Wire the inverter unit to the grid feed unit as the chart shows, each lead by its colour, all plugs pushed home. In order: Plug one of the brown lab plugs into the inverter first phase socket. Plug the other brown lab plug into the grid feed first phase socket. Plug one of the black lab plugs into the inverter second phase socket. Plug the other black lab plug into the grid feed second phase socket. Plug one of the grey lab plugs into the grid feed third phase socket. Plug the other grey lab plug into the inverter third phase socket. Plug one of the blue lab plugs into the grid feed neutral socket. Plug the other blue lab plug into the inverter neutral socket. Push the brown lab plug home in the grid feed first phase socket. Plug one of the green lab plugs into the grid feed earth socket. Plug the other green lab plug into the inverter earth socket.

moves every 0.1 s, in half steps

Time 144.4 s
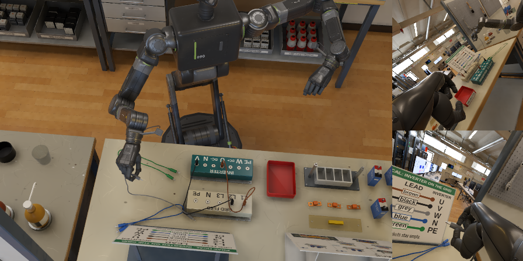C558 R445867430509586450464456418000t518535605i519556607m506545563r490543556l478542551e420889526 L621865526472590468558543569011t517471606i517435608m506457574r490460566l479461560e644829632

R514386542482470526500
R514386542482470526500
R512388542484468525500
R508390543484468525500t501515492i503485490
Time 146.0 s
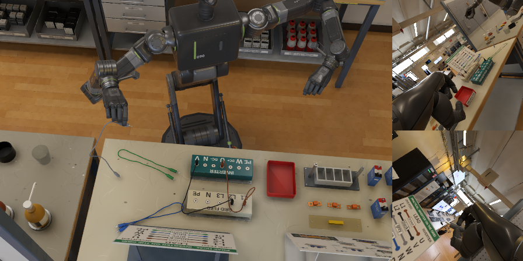C558 R440812450507568427541431440001t519534606i519556608m506545563r490543556l478542550e397861528 L621865526472590468558543569011t517471606i517435608m506457574r490460566l479461560e644828632

R574564474486472523500
R584576470484470525500
R588580469482470526500
R588580469482470526500
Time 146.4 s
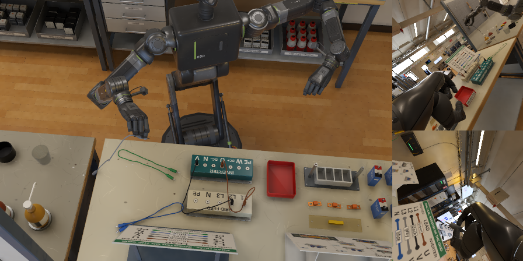C558 R456826444511561421562434458001t519534606i519556608m506545563r490543556l478542550e401870528 L621865526472590468558543569011t517471606i517435608m506457574r490460566l479461560e644828632

R588578471482470526500
R586578471482470526500
R586580471484468525500e529530490
R586580469484468525500t501509496i502491495
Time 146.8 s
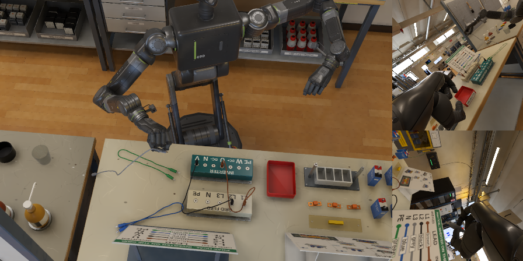C558 R473841439517554418579443479001t519534606i519556608m506545563r490543556l478542550e406877528 L621865526472590468558543569011t517471606i517435608m506457574r490460566l479461560e644828632

R586578469482468526500t501511495i502490494
R586578469482470526500t501509496i501491495
R586580469482470526500t501511495i501489494
R586578469482470526500t501513494i502488493
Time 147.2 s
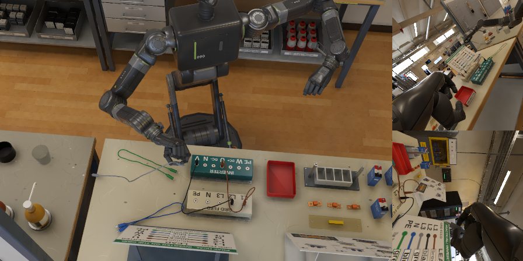C558 R490856433525548416590456502001t519535606i519556608m506545563r490543556l478542550e413880524 L621865526472590468558543569011t517471606i517435608m506457574r490460566l479461560e644828632

R586578469482468526500t502515492i503487491
R586578469482468526500t502516491i503485490
R584578470482468526500t502518490i504484489
R584578470482470526500
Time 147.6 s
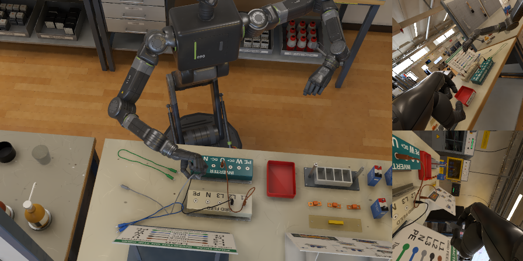C558 R507871428535544417593473525001t519535606i519556608m506545563r490543556l478542550e423882517 L621865526472590468558543569011t517471606i517435608m506457574r490460566l479461560e644828632

R584576470482470526500
R584576470482470526500
R578574473484472525500
R571574476486474523500
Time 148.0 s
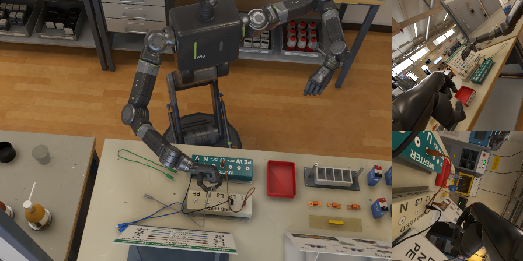C558 R524886423544541420589492545001t519535606i519556608m506545563r490543556l478542550e437883511 L622865525472590468558543569011t517471606i517435608m506457574r490460566l479461560e644828632

R548568483491482516500
R525562491494490509500
R506548497
R498534500t501513493i503487492m500500499
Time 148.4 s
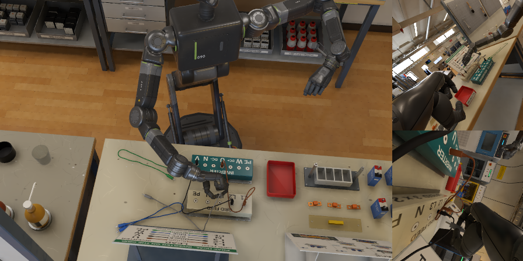C558 R529897421546541421586499550001t519535606i519556608m506545563r490543556l478542550e446885509 L622865525472590468558543569011t517471606i517435608m506457574r490460566l479461560e644828632

R496516501t501508496i502491495r500500499
Rt501507497i502492496
hold
Ri501492495
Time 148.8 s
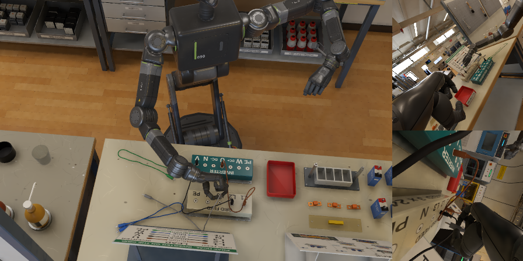C558 R529899421546541421586499550001t519534606i520556608m506545562r490543555l478542550e446886510 L622865525472590468558543569011t517471606i517435608m506457574r490460566l479461560e644828632

hold
hold
hold
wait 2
R496510501494500499500
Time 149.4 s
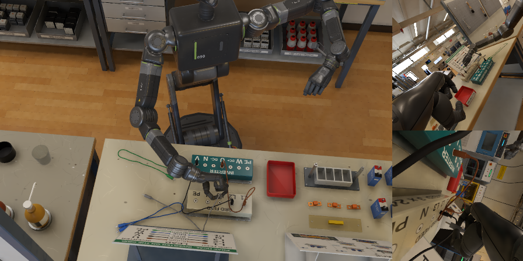C558 R529898421546541421586499550001t519534607i519556608m506545562r490543555l478542550e446886510 L621865525472590468558543569011t517471606i517435608m506457574r490460566l479461560e644829632

R496526503485500499500
R498538502483500497500
R498538502483500497500
R498530500
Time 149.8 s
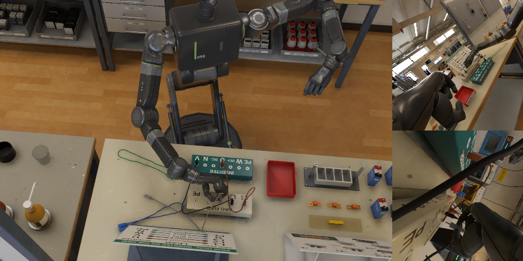C558 R529904421547532418586502550001t519534607i519556608m506545562r490543555l478542550e447890513 L621865525472590468558543569011t517471606i517435608m506457574r490460566l479461560e644829632

R498520502
R498512500
R498508500
hold
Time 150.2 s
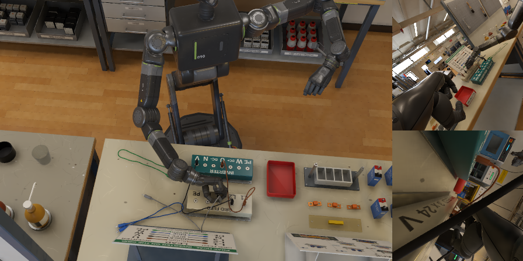C558 R529907421547531417586503550001t519534606i519556608m506545562r490543555l478542550e448891514 L621865525472590468558543569011t517471606i517435608m506457574r490460566l479461560e644828632

hold
hold
hold
R498506500
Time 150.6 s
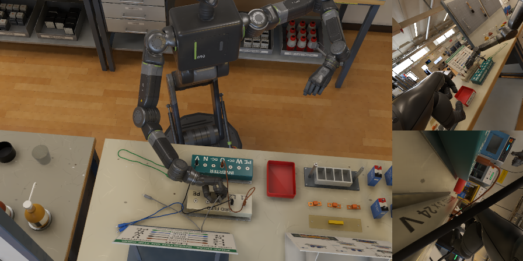C558 R529907421547531417586503550001t519534606i519556608m506545562r490543555l478542550e448891514 L621865526472590468558543569011t517471606i517435608m506457574r490460566l479461560e644828632

R498510500
R496516499t501509496i502491495m500500501r500500501
R496520499t501511495i502490494
R494524499t502513494i503488493
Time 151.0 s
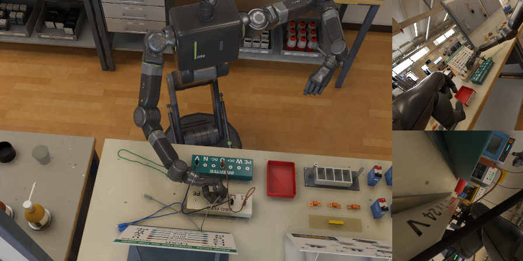C558 R529909421547530417586503550001t518535606i519556608m506545563r490543556l478542550e449892515 L621865526472590468558543569011t517471606i517435608m506457574r490460566l479461560e644828632

R493524497t501515492i503486492
R493526497t502516491i503485490
R496526499t503517490i504483489
hold
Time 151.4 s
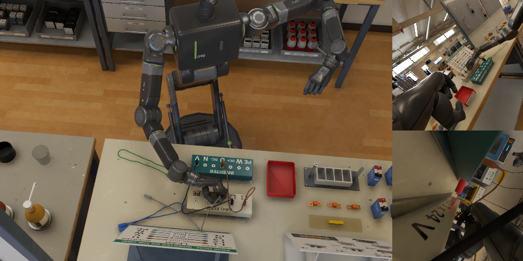C558 R529910421547530417586503550000t516536605i518557608m506545563r490543556l478542550e450892515 L621865526472590467558543569011t517471606i517435608m506457574r490460566l479461560e644828632

R493524497
hold
hold
hold
R496512499
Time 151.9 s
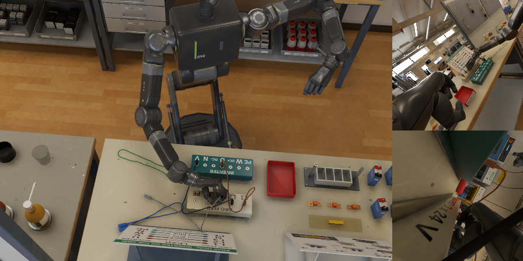C558 R529911421547530417586502550000t517536605i518557608m506545563r490543556l478542550e450892515 L621865526472590468558543569011t517471606i517435608m506457574r490460566l479461560e644828632

R496506501
R496500501
R498496502
hold
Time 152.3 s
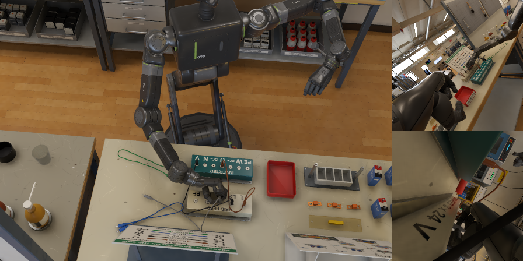C558 R529911421547531417586503550000t518535606i518556608m506545563r490543556l478542550e450892515 L621865525472590468558543569011t517471606i517435608m506457574r490460566l479461560e644829632

hold
Rt501514493i503486492r500500499
Rt501511495i502489494m500500499
Rt501508496i502491495
hold
Rt501508496i502491495
Rt501505497i501495496m500499503r500499502l500499501
Rt500499500i499503498m500499506r500498506l501498505
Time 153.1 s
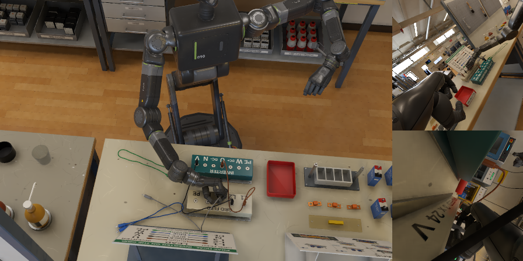C558 R529910421547531417586503550001t518535606i519557608m506545562r490543556l478542551e449892515 L621865525472590468558543569011t517471606i517435608m506457574r490460566l479461560e644828632

Rt500495500i499508499m500498509r500499506l501498508
Rt500494501i499508500m500500506r500498508l500498505
R498498500t499494502i499506501m500501504
Rt499498500m500500504l500500502
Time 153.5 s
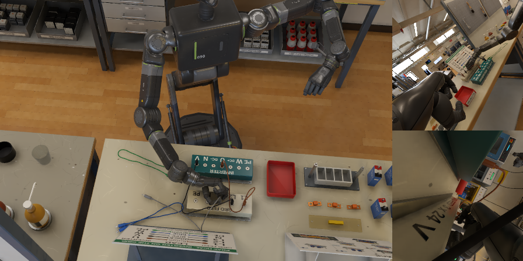C558 R529910421547531417586503550010t518529607i518565608m506544571r490540565l478539557e449892515 L621865525472590468558543569011t517471606i517435608m506457574r490460566l479461560e644828632

Rt500500499
Rr500500501
Ri500499500
hold
R495496507
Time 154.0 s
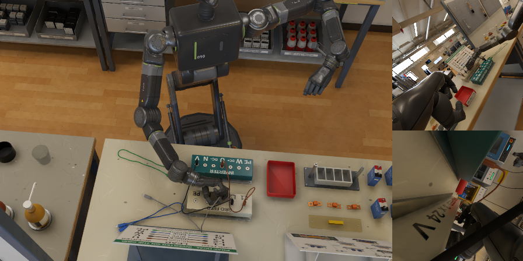C558 R529910421547531417586503550010t518529606i517565608m506543574r490540566l478540559e449892515 L621865525472590468558543569011t517471606i517435608m506457574r490460566l479461560e644828632

R492490514
R486480521
R482466526
R481440528
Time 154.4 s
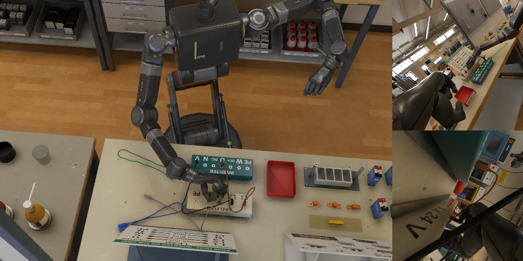C558 R527907424547531417586503550010t518529606i517565608m506543574r490540566l478540559e445893517 L621865525472590468558543569011t517471606i517435608m506457574r490460566l479461560e644829632

R479420528502500500500
R471412530510502498500l500499501
R458422536519506494500
R443438543527510493500
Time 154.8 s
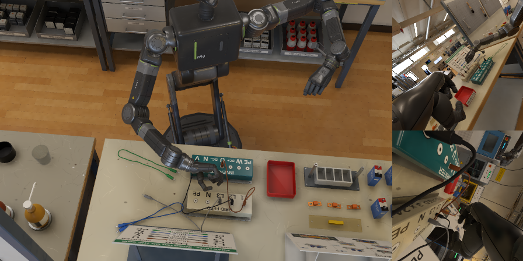C558 R522892430546535418587499549010t518529606i517565608m506543574r490540566l478539560e435889517 L621865525472590468558543569011t517471606i517435608m506457574r490460566l479461560e644829632

R432448550533514492500e421474521
R427454553537514491500
R425456553539514489500
R425460555541514488500
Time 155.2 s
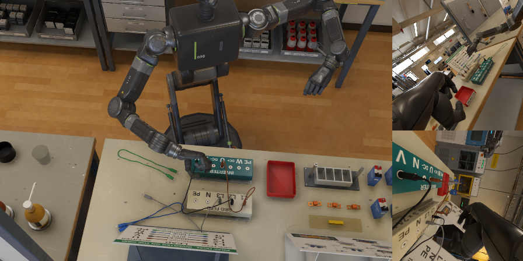C558 R508884440541551424591485539010t518529606i517565608m506543574r490540566l478539560e420884521 L621865526472590468558543569011t517471606i517435608m506457574r490460566l479461560e644829632

R423458553541514488500
R423460553539516491500
R423462553539516491500
R423466553539514491500
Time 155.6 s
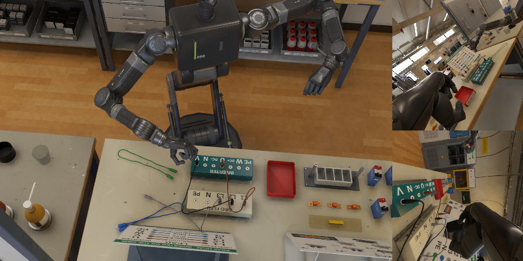C558 R493877451537567435593471523010t518529606i517565608m506543574r490540566l478539560e406877528 L621865526472590468558543569011t517471606i517435608m506457574r490460566l479461560e644829632

R423468553539514489500 L498500498
R424470551539514491500 L495506487504494501500
R422470551539516491500 L492514471507488505500
R422472551541516490500 L486524448514480508500
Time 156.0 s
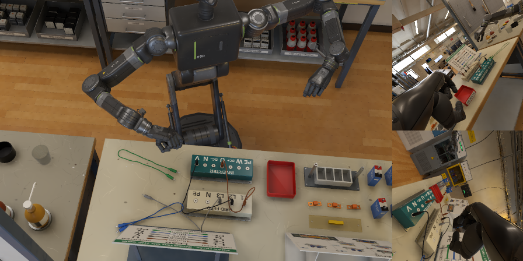C558 R479872462536579450592461505010t518529606i517565608m506543574r490540566l478539560e394868538 L621866524472591469555542572011t517471606i517435608m506457574r490460566l479461560e645829630

R422476551541514490500 L482534428516472511500
R424478549541514490500 L478542417521468512500
R424478549539514491500 L479546412521466512500
R424480549539514491500 L480548414521466512500
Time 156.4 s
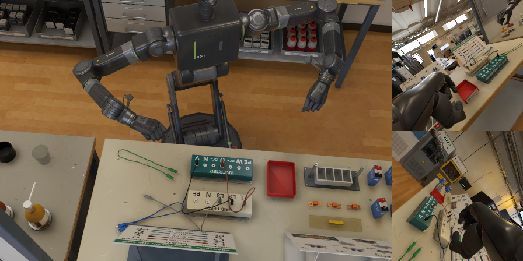C558 R464867472537587469589457486010t518529606i517565608m506543574r490540566l478539560e386859550 L617874509470592475537535586011t517471606i517435608m506457574r490460566l479461560e649835618

R428482548537514491500 L480546418518466511500
R438486538531512492500 L483538434516472509500
R456492527522508496500 L487528452511480506500
R474496515512504498500 L495514474
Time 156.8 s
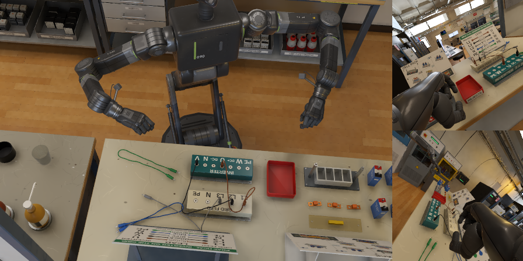C558 R452865480540590484585457470010t518529606i517565608m506543574r490540566l478539560e386865556 L614881497468592479519528594011t517471606i517435608m506457574r490460566l479461560e650842605

L498506490
L502500500500498500500
hold
hold
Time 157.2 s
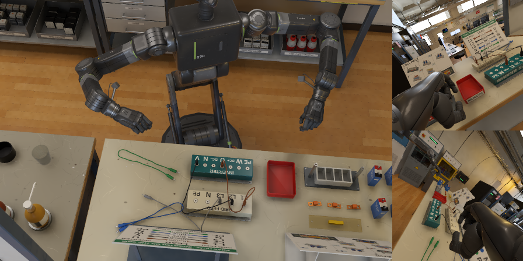C558 R451864481540590485585457469010t518529606i517565608m506543574r490540566l478539560e386865557 L614882496468592479517527595011t517471606i517435608m506457574r490460566l479461560e650843604

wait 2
R502500498
R504500497 L502500500
R504500497 L504500499
hold
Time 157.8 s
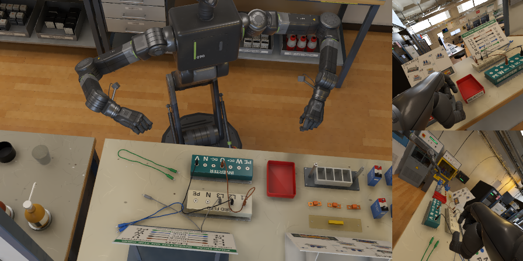C558 R451865481540590485585457469010t518529606i517565608m506543574r490540566l478539560e386865557 L614882496468592479517527595011t517471606i517435608m506457574r490460566l479461560e650843604

hold
hold
hold
B500497494
B500491482
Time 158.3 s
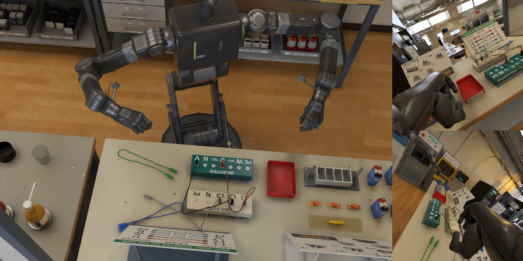C558 R450864481540591485585457468010t518529606i517565608m506543574r490540566l478539560e385865557 L613882494468592480518527595011t517471606i517435608m506457574r490460566l479461560e650843603

L498500498 B500483469
B499477457
B498471445
B498466436
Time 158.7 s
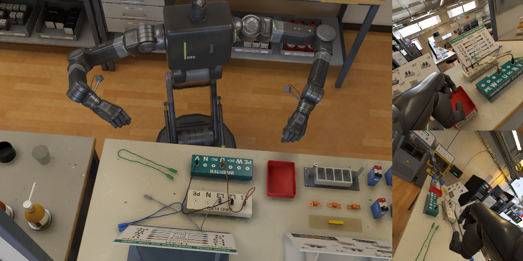C558 R426865489537591480580457457010t518529606i517565608m506543574r490540566l478539560e374865571 L589883480465592484530527591011t517471606i517435608m506457574r490460566l479461560e642843586

B498462429
B497459424
B497457419
B497457419
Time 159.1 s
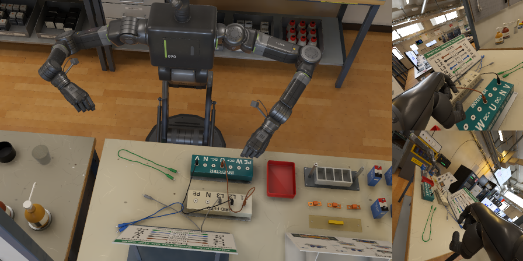C558 R389865508532590472568457440010t518529606i517565608m506543574r490540566l478539560e357865599 L546883463463592492550527583011t517471606i517435608m506457574r490460566l479461560e621843556

B497459421
B497460424
B497463429
B498467438
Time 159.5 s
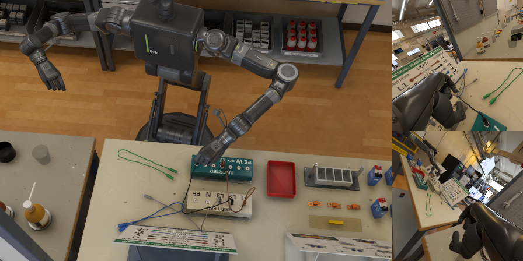C558 R358865534525590466554457427010t518529606i517565608m506543574r490540566l478539560e346865630 L502883457462593501566527570011t517471606i517435608m506457574r490460566l479461560e595843530

B498472448
B499478459
B499485471
B500492484
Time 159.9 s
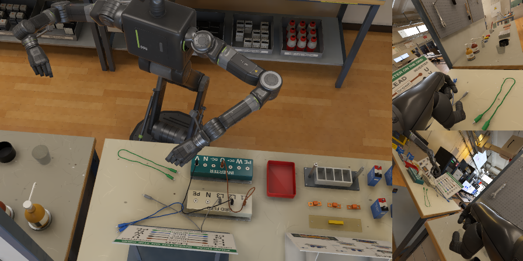C558 R344865550522590463545457422010t518529606i517565608m506543574r490540566l478539560e343865650 L480882458463593504573527562011t517471606i517435608m506457574r490460566l479461560e578843519

hold
hold
R502498498502500500500
hold
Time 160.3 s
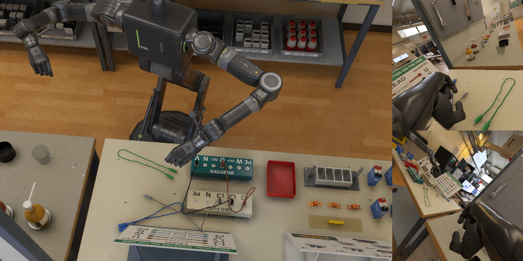C558 R345865550521591463545458422010t518529606i517565608m506543574r490540566l478539560e343865651 L480883457462592505573527562011t517471606i517435608m506457574r490460566l479461560e576843518

hold
R498500500
hold
hold
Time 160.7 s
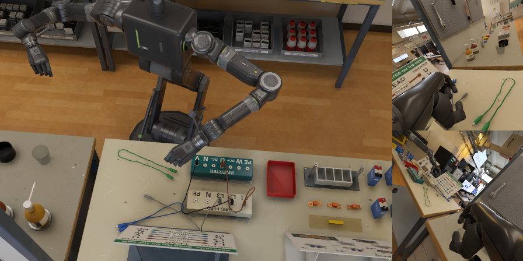C558 R345865551522591464545458421010t518529606i517565608m506543574r490540566l478539560e343865651 L480882458462592505573527562011t517471606i517435608m506457574r490460566l479461560e576843518

hold
L490508492504496499500
L479518484508490499500
L460534471514482497500
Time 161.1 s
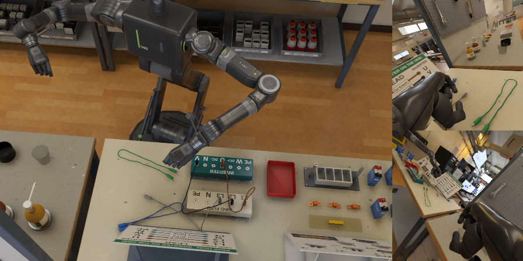C558 R345865551521591464545458421010t518529606i517565608m506543574r490540566l478539560e343865651 L477885456463593506571524566011t517471606i517435608m506457574r490460566l479461560e575844516

L447546459518476497500
L438558453522472496500
L436562451522470496500
L436564451522468496500
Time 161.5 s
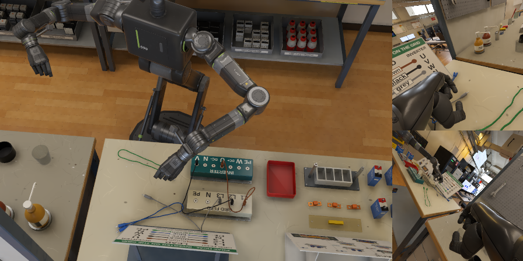C558 R345865550521591464545458421010t518529606i517565608m506543574r490540566l478539560e343865651 L466896447463592513558512580011t517471606i517435608m506457574r490460566l479461560e564850507

L438566453520468496500
L443568458518470497500
L452568462516476497500
L468570471510484498500
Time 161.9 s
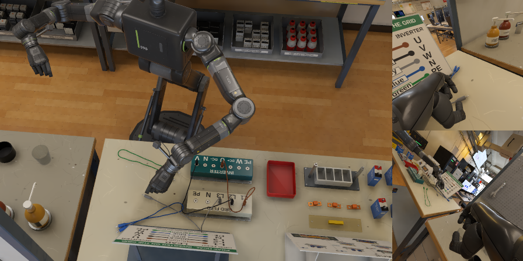C558 R345865550522591464545458421010t518529606i517565608m506543574r490540566l478539560e343865651 L455909439462591517543501590011t517471606i517435608m506457574r490460566l479461560e550858499

L484566479504492499500e464524491
L493554487500496500500
L498536490
L499518496
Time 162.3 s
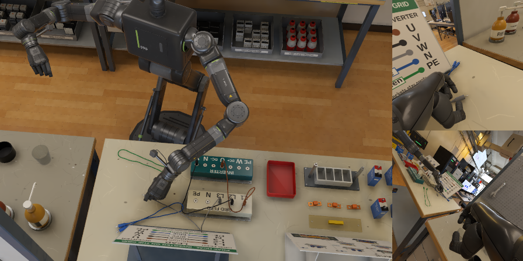C558 R345865550522591464545458421010t518529606i517565608m506543574r490540566l478539560e343865651 L453918437462591517541500591011t517471606i517435608m506457574r490460566l479461560e544862498

hold
L502500500500500500500
hold
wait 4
L502496502
